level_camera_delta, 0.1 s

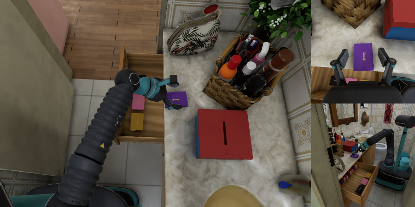R 114 756 325, 76 64 7, 10 0 -100, 80. Camera 1062, 4 93 36, 100 -4 0

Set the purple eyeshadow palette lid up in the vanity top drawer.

R500500500500500500508
